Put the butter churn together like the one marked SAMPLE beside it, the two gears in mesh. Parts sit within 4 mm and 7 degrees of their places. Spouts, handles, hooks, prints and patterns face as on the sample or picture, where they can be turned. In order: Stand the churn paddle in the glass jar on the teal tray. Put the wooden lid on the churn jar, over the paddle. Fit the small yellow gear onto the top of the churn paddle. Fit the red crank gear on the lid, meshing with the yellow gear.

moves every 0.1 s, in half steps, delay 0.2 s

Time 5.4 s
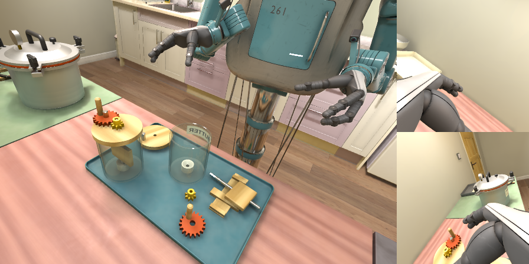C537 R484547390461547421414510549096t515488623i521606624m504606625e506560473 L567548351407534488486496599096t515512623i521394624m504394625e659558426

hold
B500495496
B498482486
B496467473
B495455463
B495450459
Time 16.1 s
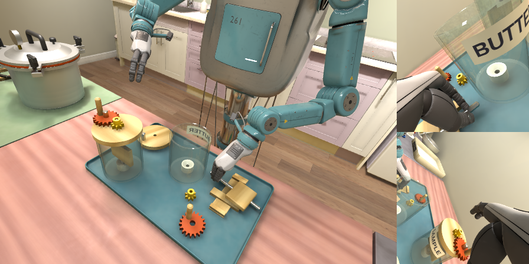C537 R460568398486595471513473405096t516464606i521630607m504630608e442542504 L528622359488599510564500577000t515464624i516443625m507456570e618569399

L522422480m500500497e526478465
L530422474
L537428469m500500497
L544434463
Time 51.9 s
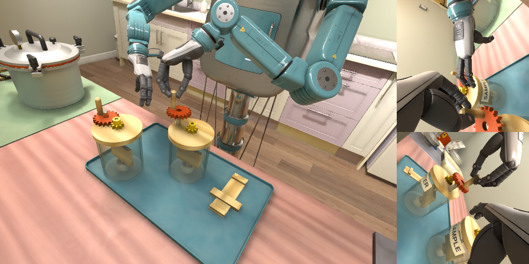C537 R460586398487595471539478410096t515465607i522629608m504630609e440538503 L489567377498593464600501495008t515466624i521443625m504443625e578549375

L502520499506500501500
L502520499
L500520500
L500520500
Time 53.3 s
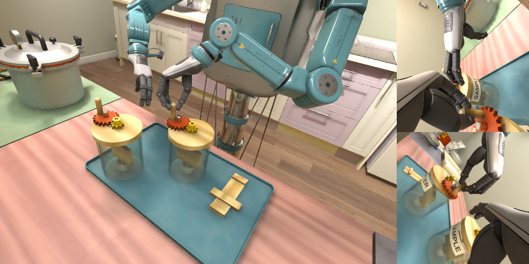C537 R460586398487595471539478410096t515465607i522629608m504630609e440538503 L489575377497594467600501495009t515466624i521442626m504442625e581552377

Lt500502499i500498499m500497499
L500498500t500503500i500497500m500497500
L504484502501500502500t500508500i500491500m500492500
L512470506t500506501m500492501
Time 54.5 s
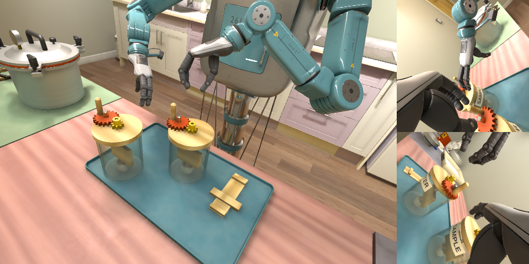C537 R460586398487595471539478410096t515465607i522629608m504630609e440538503 L505561384484596476599515493028t515474624i521432626m504432625e596554374

L500500500502500499500
hold
hold
hold
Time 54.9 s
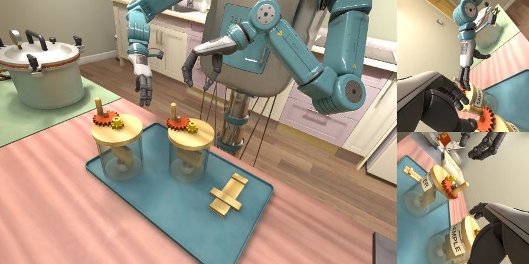C537 R460586398487595471539478410096t515465607i522629608m504630609e440538503 L505561385484596477599515493028t515474624i521431626m504432625e596554374

hold
hold
hold
hold
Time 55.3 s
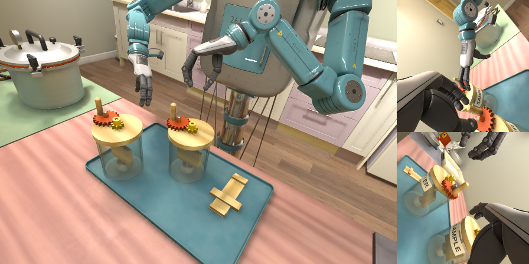C537 R460586398487595471539478410096t515465607i522629608m504630609e440538503 L505561385484596477599515493028t515474624i521431626m504432625e596554374

hold
hold
hold
hold
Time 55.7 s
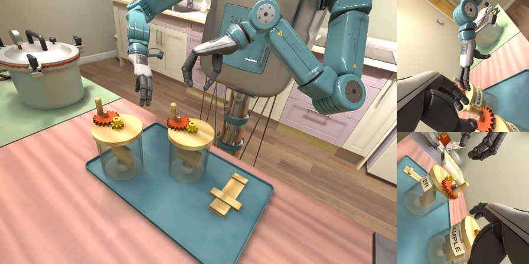C537 R460586398487595471539478410096t515465607i522629608m504630609e440538503 L505561385484596477599515493028t515474624i521431626m504432625e596554374

done
